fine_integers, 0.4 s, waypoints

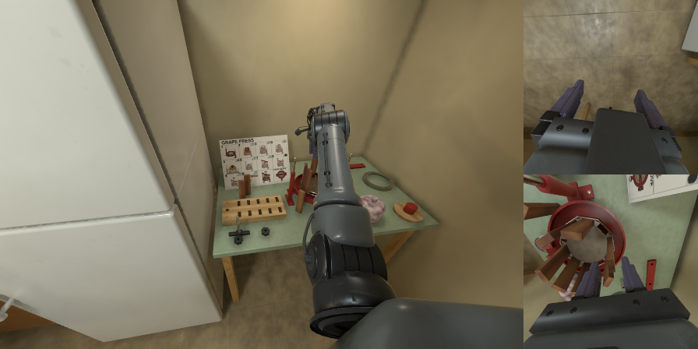R -45 -918 993, -10 -2 -99, 24 -97 0, 38. L 350 159 691, 0 0 -100, 0 -100 0, 94. Base. Head -85 37. Camera 167 -87 1465, 6 -80 -60, -100 -8 0
-4524,-91817,99283,31069,3722,-1665,3847,34966,15891,69130,31415,0,-7,9400,0,0,0,-14902,6461

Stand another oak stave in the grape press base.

11125,-88282,96318,31061,4282,-953,3847,35005,15961,69146,31415,-1,-2,9400,7,-5,5,-14890,6467
